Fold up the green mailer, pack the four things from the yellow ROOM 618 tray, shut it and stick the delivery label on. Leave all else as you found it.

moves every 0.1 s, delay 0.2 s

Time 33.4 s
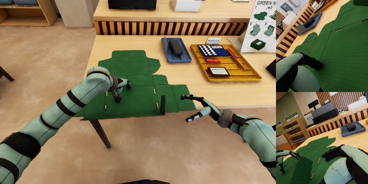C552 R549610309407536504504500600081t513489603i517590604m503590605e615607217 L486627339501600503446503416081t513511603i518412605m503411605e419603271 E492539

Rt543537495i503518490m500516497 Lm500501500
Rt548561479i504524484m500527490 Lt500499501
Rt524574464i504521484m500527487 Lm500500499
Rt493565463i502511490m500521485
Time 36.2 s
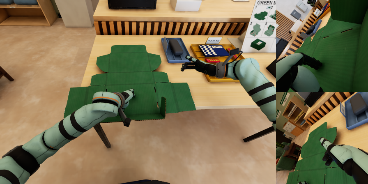C553 R552594347404504471477549584000t554581567i519568588m504570594e616591265 L492626324498598521449517416081t511512603i518412605m503410605e419610263 E492539

R490523533485495506500e448503545 L499502496519500501500
R489524530486495505500e443493546 L499502496518500501500t502498501
R490516517491497503500e461491530 L499503498511500501500m500501500
Re486496510 Lt503498501
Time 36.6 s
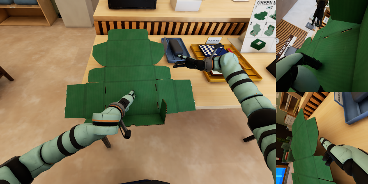C553 R549602362408487464464563569000t554581567i519568588m504570594e598591284 L492625323496588547448538423081t511511603i518412605m504410606e416615257 E492539

L499503501502501500500m500502500
hold
Lt504498501
R496499499
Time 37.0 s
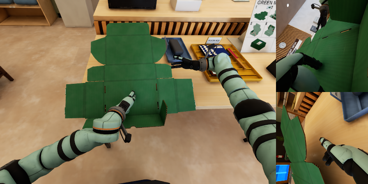C553 R548604365409483463461565565000t554581567i519568588m504570594e589588292 L492625322496585552448543426081t511511603i518412605m504410605e415616254 E492539

R485499498501500502500e492509499
R474500497501500505500e484516497 Lt504498501
R470500497500500506500e482518497
R469500496500500506500e483515497 Lt505498501m499502501
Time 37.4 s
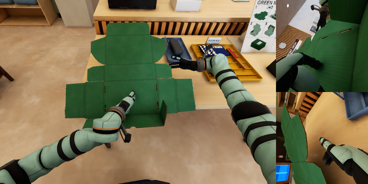C553 R542604364409480463459563566000t554581567i519568588m504570594e586592291 L492625322496585552448543426081t512511603i518412605m504410605e415616254 E492539

R469500496501500507500
R469499497501500507500
R470500497500501506500 L498503501
R472499496501501505500 L498503502500500499500m500502500
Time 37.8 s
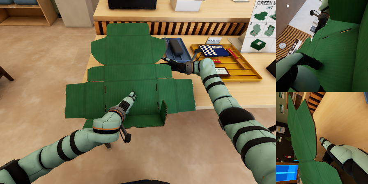C552 R530605363412473462454559566000t554581567i519568588m504570594e581597290 L492625322496585552447543426081t512511603i518412605m503410606e415616254 E492539

R483494495503500503500t501500500 L498503503495499499500t505498501
R493490493505499500500 L498503504489499499500
R497495494509499497500 L499503506486500498500t504494502
R498503496513498496500 L499504506484500498500t503494502m500499501
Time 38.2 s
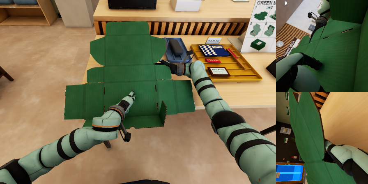C553 R522603362413469461450554568000t555581567i519568588m504570594e576601289 L492625322496588547448539424081t513514602i518412605m504412605e415615255 E492539

R498507496514498495500 L498505506482500499500t501495502
R498509495514498495500t500499500 L498506506481500499500m500498501
R499510494514497496500i500498501 L499507506481500500500t499497501
R499511493513497496500t502497500 L499507505482500500500m500498501
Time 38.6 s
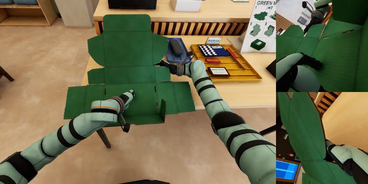C552 R521607360413484454452543577000t554581567i519569588m504570594e576602288 L492626324500597523448519416081t516509604i518412605m503412605e418612261 E492539

R499510492512497496500t501498500i500498500 L499508504483499499500t498498500m500497501
R500508491511497496500 L499508502485500500500t497498500
R500500488514497496500 L499507501490500500500m501496502
R500494485517496496500 L499507500t497499501
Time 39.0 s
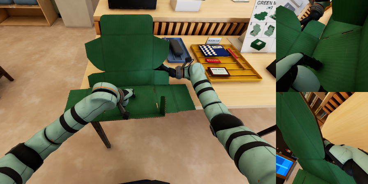C553 R521612357414496449451532581000t553580567i519568589m504570594e576603287 L492627325501600503449503414081t515509604i518412605m502412604e421609265 E492539

R500494484518496495500t500501500 Lt499502500m502496502
R501497484517496494500 Lt500502499
R501499485515496494500i501499500 Lm502496501
R501500486514497494500 Lt500502500m502496501
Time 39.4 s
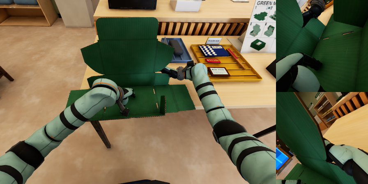C552 R522612351417514446448515584000t554580567i519567588m504570594e578607283 L492626325502600500449501414081t513509604i518412605m502411605e422608267 E492539

R501502486513498493500t501499500
R500503487512498493500t502499500 L500508500496501502500
R500504488512498494500m500499499 Lm502495500
R501504489510497494500i499501500 Lm503495500
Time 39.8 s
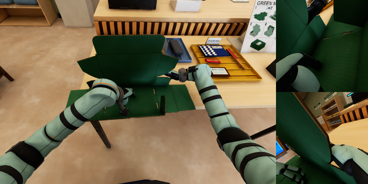C552 R522613345422534448446503584000t554580567i520567588m504572594e582610278 L492626325502600500449501414081t513511603i518412605m503411606e422609267 E492539

R501502493505498496500t499500500m499498500
R500500499m499497500
R500497506494501504500
R499495512488502507500m500496500
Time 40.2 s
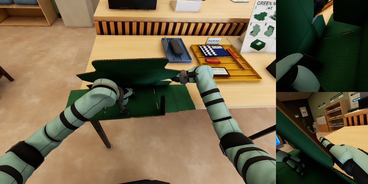C552 R523614342426546451444497583000t554580567i519567588m504572593e584612275 L492627325502600500449501414081t513511603i518412605m503411605e422609267 E492539

R499495515486502508500
R500496515486502508500t502500501
R500497515485503507500
R499498516484503507500t500501500
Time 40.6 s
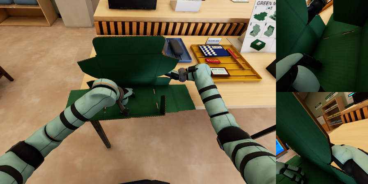C552 R522612347421530447446505584000t554580567i519567588m504570593e582610279 L492627325502600500449501414081t513511603i518412605m503411605e422608267 E492539

R498500516483504506500t499500500m500501500
R498501516482505504500
R499502515482505504500m500502500 Lm503495500
R503503515483505503500t499500500
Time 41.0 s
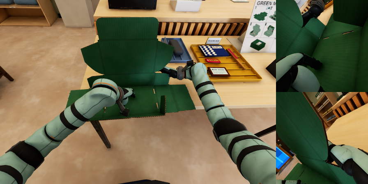C552 R521612354416506446449523583000t554580567i519567588m504570593e578605285 L492627325502600500449501414081t513511603i518412605m503411605e422608267 E492539

R521504516484505499500 Lm503494501
R540504516485504496500
R547504514489503493500
R544503513496503490500 Lm503494500
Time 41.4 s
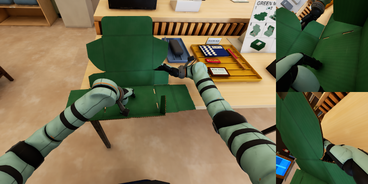C552 R530613361413494452454543578000t554580567i519568588m504571593e579598291 L492626325502600500449501414081t513511603i518412605m503411606e422608267 E492539

R529502513505503489500t501500500
R513502512511504489500
R506503512514504489500
R505504513515504490500 Lm503494499
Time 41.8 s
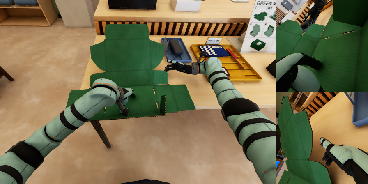C552 R543615366410506456464547580000t554580567i519568588m504571593e582590295 L492626325502600500449501414081t513511603i518412605m503411606e422609267 E492539

R505504514515504490500
R504504513515504489500
R503504513515504489500
R504504513515504490500
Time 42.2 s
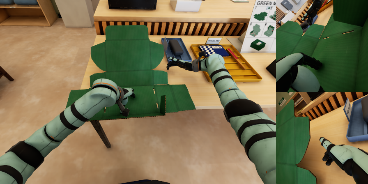C552 R545618372411529465475533591000t554580567i519568588m504571593e584591294 L492627325502600500449501414081t513511603i518412605m503411605e422609267 E492539

R504504513515504490500
R504505513515504490500
R503505513515504490500
R503504512513503490500
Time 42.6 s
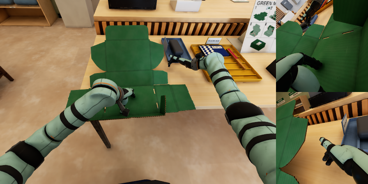C552 R547620379416550479484514598000t554580567i519568588m504571593e585592292 L492627325501600500449501414081t513511603i518412605m503410605e422608267 E492539

R502503507508502494500
hold
Lm503494501
hold
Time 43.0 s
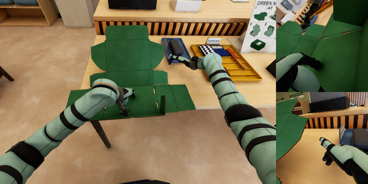C552 R548622383422562491489500599000t554580567i519568588m504571593e585594291 L492627325501600500449501414081t513511603i518412605m503410605e422608267 E492539

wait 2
R501500501
Lm504493500
R501500500
hold
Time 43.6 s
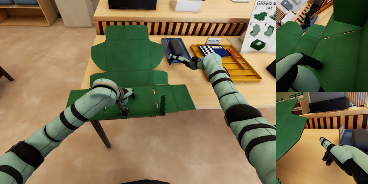C552 R549623383422562491489500599000t554580567i519568588m504571593e585594291 L492626325502600500449501414081t513511603i518412605m503411606e422608267 E492539

Lm503493499
hold
Rt501498501i500501502
Rt509483511i500505510m500502503
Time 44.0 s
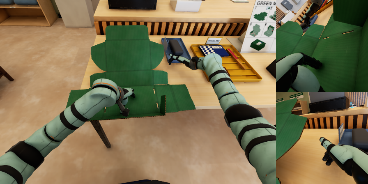C552 R549623383422562491489500599000t554580567i519568588m504571593e585594291 L492627325502600500449501414081t513511603i518412605m504408605e422608267 E492539

Rt506457527i499513516m500507507 Lm502497500
Rt484434535i499516513m500511510 Lm502498501
Rt452428525m499515508
Rt457449511i499504501 Lm502499501
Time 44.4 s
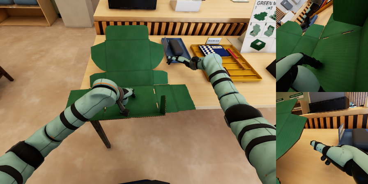C552 R549623383422562491489500599011t563554585i519579602m504576599e585594291 L492627325502600500449501414081t513511603i518412605m504407604e422609267 E492539

Rt471472499i499503499 Lm501499501
Rt489488497 Lm501500501
Rt494495498m500501500
hold
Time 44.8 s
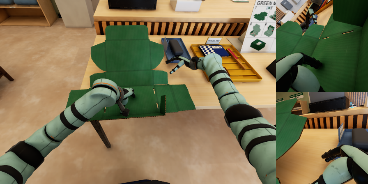C552 R549623383422562491489500599081t517493604i518587605m503589605e585594291 L492627325502600500449501414081t513511603i518412605m504408605e422608267 E492539

R495500500t498502501i501500500m500497500 Lm501501502
R483501502500499501500
R475502502500499502500i500501500 Lm501502502
R473502499
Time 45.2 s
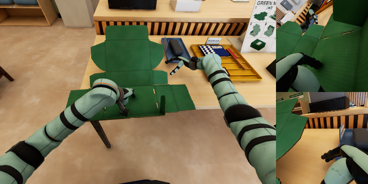C552 R547623383422561491489500599081t513490603i518585606m503588605e584594291 L492627325502600500449501414081t513511603i518412605m504408605e421608267 E492539

R480498495 Lm501502502
R492492488 Lm501503502
R501486483500501500500
R501483480500501500500
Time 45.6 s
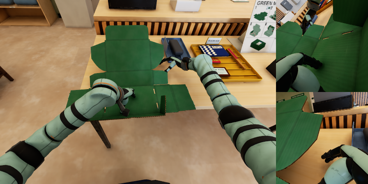C552 R537623382421560491488500599081t512492604i518586605m503586605e581596291 L492627325502600500449501414081t513511603i518412605m504408605e422608267 E492539

R496483477500502501500 Lm501504502
R490485475499502504500
R484487475499502507500 Lm501504502
R479490477499502512500t502499500 Lm501505502
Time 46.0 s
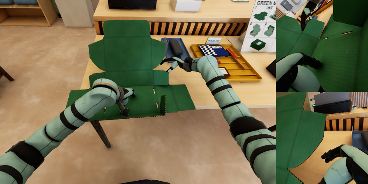C552 R535615371420559493492500600080t511493604i517586605m503586605e591602281 L492627325502600500449501414081t513511603i518412605m503409605e421608267 E492539

R477497477499502514500
R478507472499503512500
R479512472499503510500t502499500 Lm501505502
R481511483499503507500t502499500 Lm501505502
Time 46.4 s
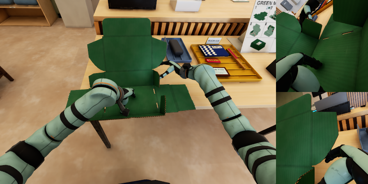C552 R527613362411546496495500600081t512493604i517586605m503586605e592608274 L492627325502600500449501414081t513511603i518412605m503409605e421608267 E492539

R484509494502501503500 Lm502506502
R488508496508495500500
R491506495512491497500i501499500
R493505495514490496500t499500500 Lm501507502
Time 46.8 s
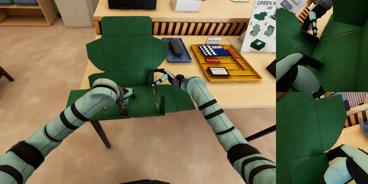C552 R519618356408539498496495600081t514492604i517587605m503586605e588616266 L492627325502600500449501414081t513511603i518412605m504409605e421608267 E492539

R493505495514490496500
R494505495514490496500
R494506496513491496500t499501500
R495509497510493495500t498502500
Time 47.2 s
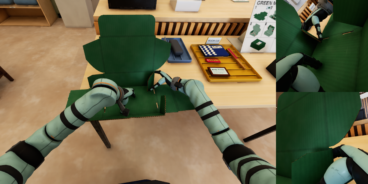C552 R517621354411544494482477596081t514491604i518587605m503586605e585617266 L492627325502600500449501414081t513511603i518412605m503409605e421608267 E492539

R496512498508495495500i500499501 Lm501508503
R497513499508496495500
R496515499507497495500t494501500
Rt490499500
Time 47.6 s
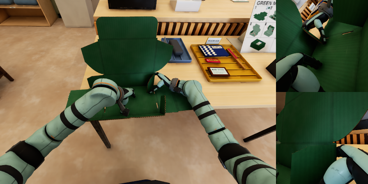C552 R516625353415552492470464588080t522494604i518587605m503586605e582618268 L492627325501600500449501414081t513511603i518412605m503409605e421608267 E492539

R495509499502500498500t486497500 Lm502509502
Rt483496499
Rt481495498i500499500
R495507498t475495497 Lm502509502
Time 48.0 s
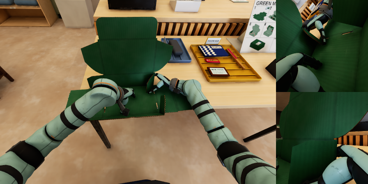C552 R516626354417554491467464587077t529496604i518586605m503586605e581617269 L492627326501600500449501414081t513511603i518412605m503409605e421609267 E492539

Rt473495497
Rt472496498 L498495500m503510503e499492508
Rt470498498i500501500 L497473501
Rt470500499 L493453503497499499500m501503501
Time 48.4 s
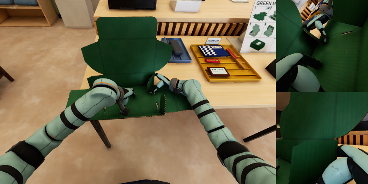C552 R516626353416554491467464587078t528495602i518585605m503586605e582617269 L492627325501600499449500414081t513511603i518412605m503409605e421608267 E492539

Rt468502498 L487448502497496495500m498495498
Rt467502498 L475454501497494492500m498493498
Rt467503497 L461465501497492489500
Rt466503496 L451478502497492488500m499497499e467500483
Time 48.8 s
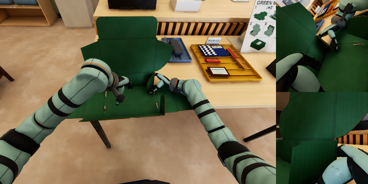C552 R516626353416554490467465588079t527495603i518586605m503586605e582617269 L488608326506600496452499412081t513511603i518412605m504415606e419600274 E492539

Rt467504496 L446488502497492488500e467505475
Rt467505497 L444494502498491489500e467506472
Rt466505496 L444496502498491490500e470505471
Rt468505497 L445498505497492489500e476504473
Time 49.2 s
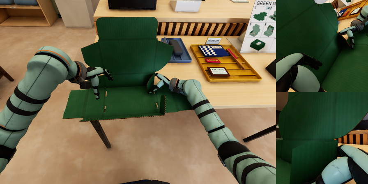C552 R516626353416554490467465588078t526495604i518586605m503586605e582617269 L467599326524597494464503407081t513511603i518412605m503411605e405599268 E492539

L447499510497492488500e483504477
Rt470504497 L453505520497491488500e493505487
Rt469504497 L464512533497491489500e505505500
Rt471504497 L473516543498491489500e514504511
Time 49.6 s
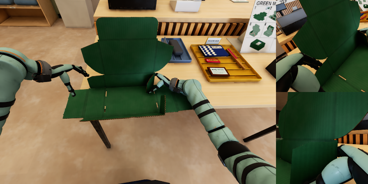C552 R516626353416554490467465588077t526496604i518586605m503586605e582617269 L444598330542591495477505403081t513511603i518412605m503410605e394601256 E492539

Rt470504497 L478518546498491489500e518501518
Rt472504498 L480520547498491490500e520497522
Rt471504498 L483521548498491490500e521493525
Rt474504498 L496523543498491489500
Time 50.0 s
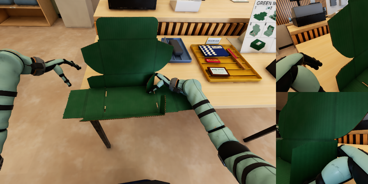C552 R516626353416554490467465588078t526496604i518586605m503586605e582617269 L432606351560580497492503400081t513511603i518412605m503410605e401602262 E492539

Rt473504498 L517527534498490489500
Rt475503499 L524522522499492493500
Rt474504499 L514511510500496497500
Rt476503499
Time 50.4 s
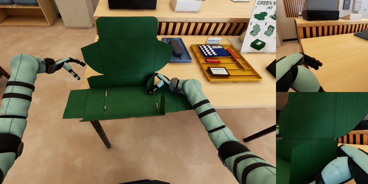C552 R516626353417554490467465588078t527496604i518586605m503586605e582617269 L435615364571570502503500400081t513511603i518412605m503410605e409600269 E492539

Rt475503499
hold
Rt476503499
Rt477503499
L500501501
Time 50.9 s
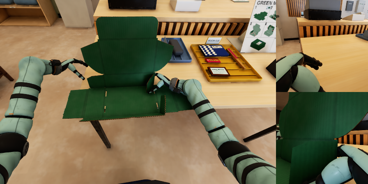C552 R516626353417554490467465587078t528496604i518586605m503586605e582617269 L436617366572569504505500400081t513511603i518412605m503410605e411601269 E492539

Rt478502500
Ri500500499 L500500501
Rt479502500
Rt480502500
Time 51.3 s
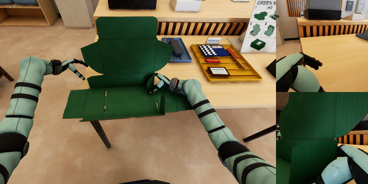C552 R516626353417554490467465587078t528496603i518586605m503586605e582617268 L437617366572569504505500400081t513511603i518412605m503410605e412601269 E492539

Ri501501500
Rt479503500
Rt479502501 L513502501500500495500
Rt480502501 L532505503501500489500
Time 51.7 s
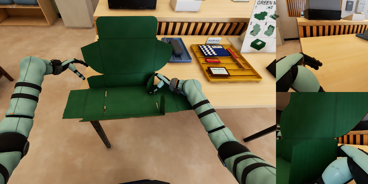C552 R516626353417554490467464587078t529496603i518587604m503586605e582617268 L437617366572569504505500400081t513511603i518412605m503410605e412601269 E492539

Rt479502501i500499501 L528505495501499490500
L511502482
L503500475500499499500
L504501474500499499500
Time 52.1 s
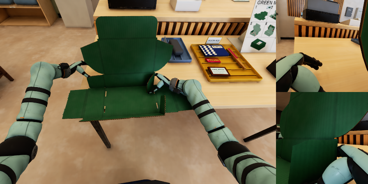C553 R516626353417554490467464587078t529496603i518587605m503586605e582617268 L447618364579561505506500400081t513511603i518412605m503410605e416605268 E492539

Rt477502500i499499500 L510502476500498498500
Ri499499500 L515501478500498496500
Rt476503500 L519502481500498492500e512517482
L522503486501498489500t500502499
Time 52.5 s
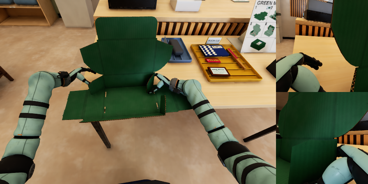C552 R516626353417554490467464587077t529496603i518586605m503586605e582617268 L450619354580559508509500400081t513509604i518412605m503410605e414613258 E492539

Rt475503500 L523504491501498487500
L522504496501498488500t501502499
Rt474503500 L522503501502497490500
Rt473503500 L521502505501496493500e510503498
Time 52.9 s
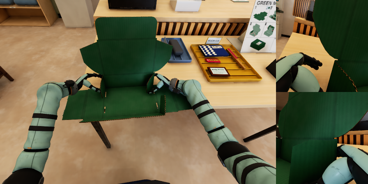C552 R516626353417554490467464587077t528496603i517586605m503586605e582617269 L461620348589544512513500401081t512511603i518412605m503410605e422621249 E492539

L519501508500496497500e501498503
Rt472504500i501500500 L516501511500497499500e499496507
L511501508500498499500e499497506
Rt471504499 Lt501499500
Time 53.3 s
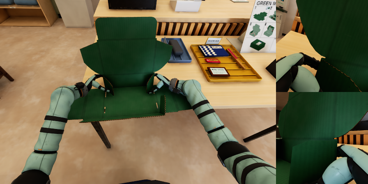C552 R516626353417554490467465587077t528496603i517586605m503586605e582617269 L469621351591538516518500402081t513512602i518412605m503410605e425622250 E492539

L492499496500501501500
Rt470504499 L481498489500503502500t501498500
Rt470504499 L474497489500504505500t502497501
Rt469504498 L472496494499505508500t502496501
